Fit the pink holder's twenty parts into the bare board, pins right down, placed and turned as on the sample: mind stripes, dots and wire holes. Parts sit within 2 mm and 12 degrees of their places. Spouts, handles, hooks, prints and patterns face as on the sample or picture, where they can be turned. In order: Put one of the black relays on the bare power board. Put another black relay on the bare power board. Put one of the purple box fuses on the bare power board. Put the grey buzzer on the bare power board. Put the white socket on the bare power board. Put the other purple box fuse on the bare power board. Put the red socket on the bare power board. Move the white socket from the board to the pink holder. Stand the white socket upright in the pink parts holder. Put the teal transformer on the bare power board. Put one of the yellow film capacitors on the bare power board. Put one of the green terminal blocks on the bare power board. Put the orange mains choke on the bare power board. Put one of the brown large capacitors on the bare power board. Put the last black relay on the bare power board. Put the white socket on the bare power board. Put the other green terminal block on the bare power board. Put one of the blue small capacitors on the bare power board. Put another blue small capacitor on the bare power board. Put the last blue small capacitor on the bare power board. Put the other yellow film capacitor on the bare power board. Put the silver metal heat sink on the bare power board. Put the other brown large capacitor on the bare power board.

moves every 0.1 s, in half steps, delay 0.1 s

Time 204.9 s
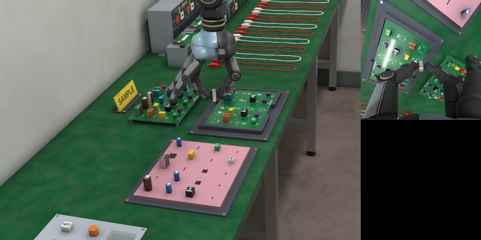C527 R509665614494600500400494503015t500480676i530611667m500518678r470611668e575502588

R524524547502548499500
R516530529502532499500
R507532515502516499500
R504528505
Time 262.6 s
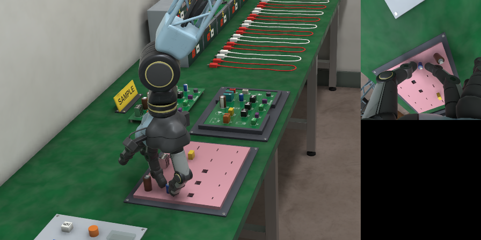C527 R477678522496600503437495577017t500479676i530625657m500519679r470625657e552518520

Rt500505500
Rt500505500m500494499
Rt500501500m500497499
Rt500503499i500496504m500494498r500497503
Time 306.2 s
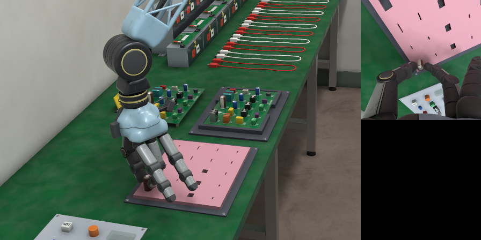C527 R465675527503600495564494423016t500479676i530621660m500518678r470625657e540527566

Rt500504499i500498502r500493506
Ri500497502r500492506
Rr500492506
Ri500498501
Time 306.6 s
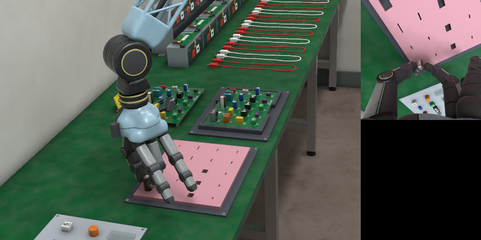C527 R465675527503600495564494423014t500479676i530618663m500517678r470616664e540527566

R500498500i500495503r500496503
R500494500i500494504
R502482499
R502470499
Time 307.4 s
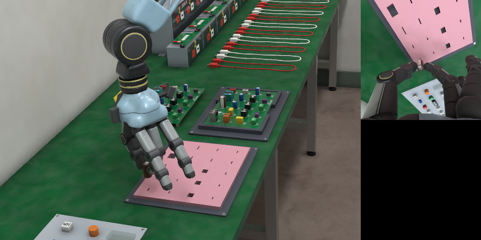C527 R467665530503600495564494423014t500479676i530611667m500517678r470611667e546521569

R541484581
R548492596
R552498601
R553500605e542476545
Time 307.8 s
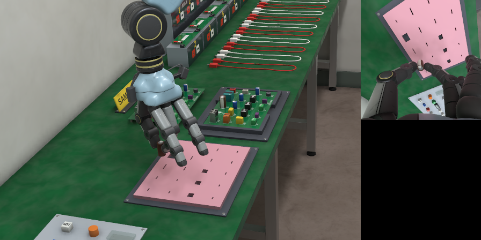C527 R475663546503600495564495423014t500479676i530611667m500517678r470611667e552516576

R555500604501498497500
R555500602
R553500603
R553500605
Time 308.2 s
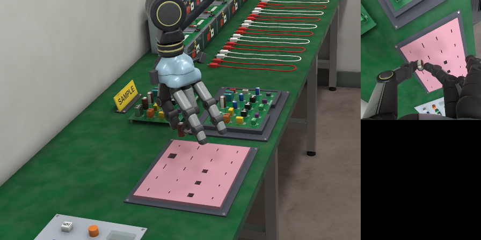C527 R488664570503600495564494424014t500479676i530611667m500517678r470611667e564510589

R553498605
R553500603
R553500603
R555500602
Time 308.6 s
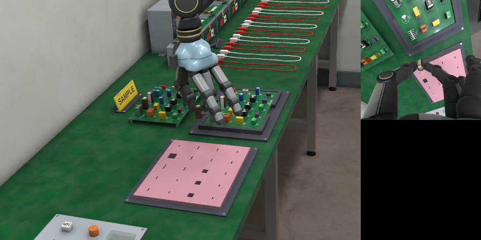C527 R497663589503600495564494424014t500479676i530611667m500517678r470611667e571508596

R551502599
R544510591
R535520568501498497500
R523528543
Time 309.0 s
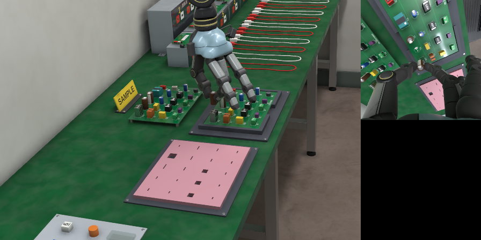C527 R508665611504600495565494424014t500479676i530611667m500517678r470611667e580508608

R511532522
R504532507e483514506
R503526501e484510501
R500516500e489506499
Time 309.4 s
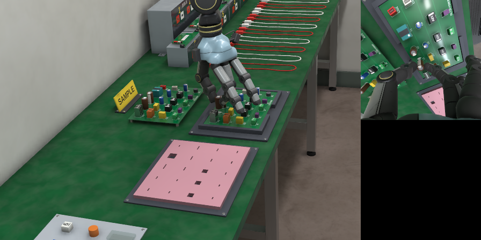C527 R509672614504600496565494424014t500479676i530611667m500517678r470611667e578511610

R500506500e496502499
Re497500499
hold
hold
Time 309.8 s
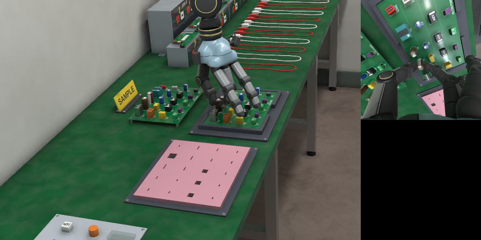C527 R509673614504600496565494424014t500479676i530611667m500517678r470611667e577511610

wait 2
R500502500
R500504500499500503500
R500504500
R500504500
R500506500
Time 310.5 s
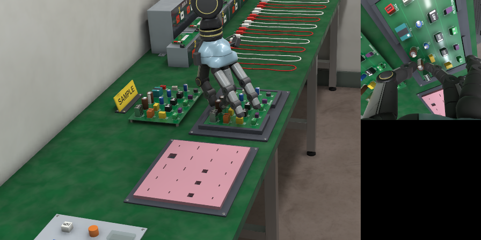C527 R509673614503600495565495424014t500479676i530611667m500517678r470611667e577512611

R500506500
R501504502
R500502500
hold
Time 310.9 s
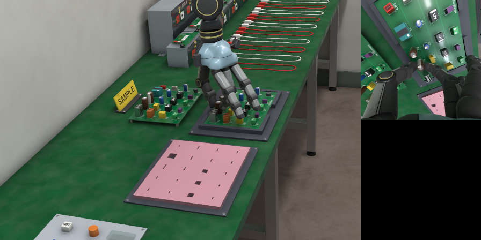C527 R509675614503600495565494424014t500479676i530611667m500517678r470611667e576512611

hold
hold
Rt500502499m500498499
Rt500499500m500499500
Rm500501500
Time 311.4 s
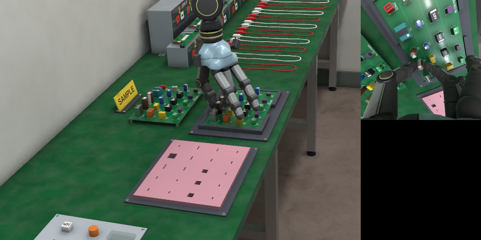C527 R509675614503600495565495424015t500479676i530611667m500518678r470611667e576512611

Rt500499500
Rt500499500m500501500
Rt500498500m500501500
Rt500498500m500502500
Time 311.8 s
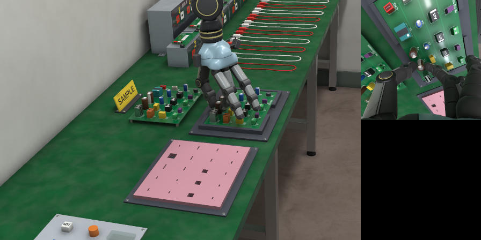C527 R509675614503600495565494424017t500478676i530611667m500519678r470611667e576512611

Ri500501499r500501499
Ri500507495m500502500r500507495
Ri500510493r500510493
R500498500i500509493r500510492
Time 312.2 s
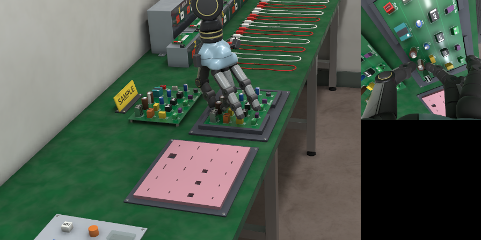C527 R509675614503600495565494424021t500476676i530615664m500521678r470615665e576512611

R500496500i500506495r500506495
R500488500i500504496r500503497
R500480500r500505496
R502474499
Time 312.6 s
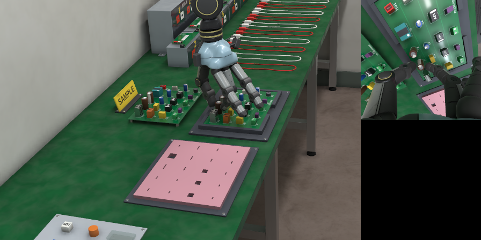C527 R509673614503600495565494424022t500476676i530623658m500521678r470621661e578511610

R500472500i500501499
R500476500
R500486500i500501500
R500494500
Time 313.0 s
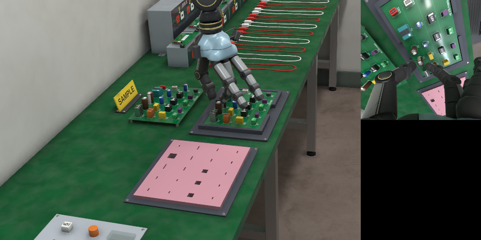C527 R509668614503600496565495424022t500476676i530624657m500521678r470625657e580509609

hold
hold
hold
R501498502500502500500t500497500m500503500
R501494502502508499500t500493500m500507500
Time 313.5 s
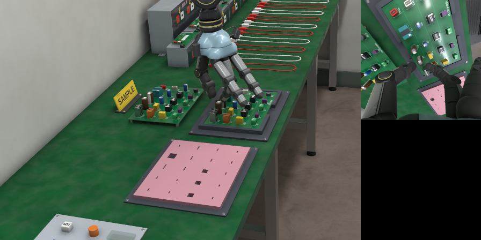C527 R509667614503600495565494424023t500476676i530625657m500522678r470625657e581509609

R504484505503520497500t500490500m500510500
R505474509505534496500t500489500m500511500
R508464516506548494500t500488500m500511500
R511456520506560492500t500488500m500512500
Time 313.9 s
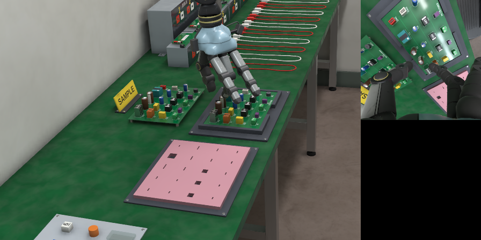C527 R511663616505600498545496411046t500464676i530625657m500534678r470625657e581505604

R509450520506566492500t500488500m500512500
R511448522507568489500t500488500m500512500
R509450522504568488500t500488500m500512500
R509454522503564489500t500490500
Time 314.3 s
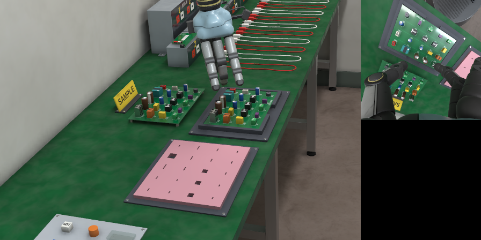C527 R513653620510599498504498400070t500453676i530625657m500546679r470625657e583501598

R509460520503554491500t500494500
R509468514501542491500
R502480508500526494500
R502492506499512498500
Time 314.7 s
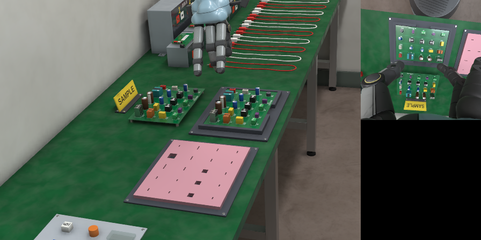C527 R514645623515599494466500406084t500445676i530625657m500553678r470625657e584499595

R501498502
hold
hold
hold
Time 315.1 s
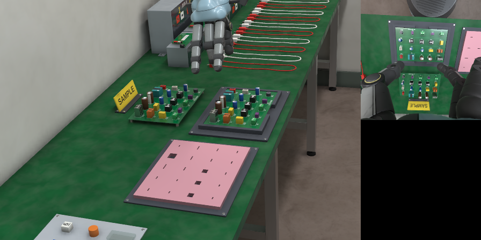C527 R514645624515599494465500406084t500445676i530625657m500553678r470625657e584499595

hold
hold
hold
hold
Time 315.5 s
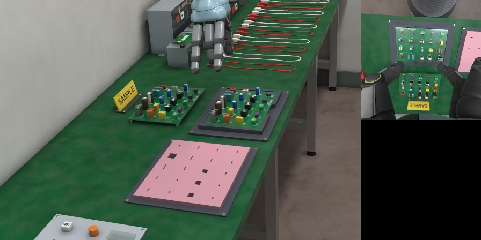C527 R514645624515599494465500406084t500445676i530625657m500553678r470625657e584499595

hold
hold
hold
hold
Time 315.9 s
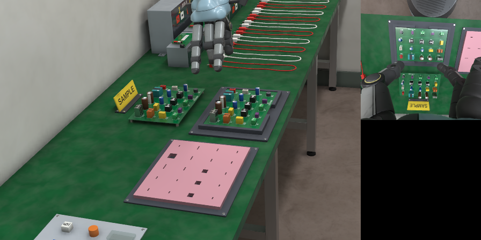C527 R514645624515599494465500406084t500445676i530625657m500553678r470625657e584499595

done
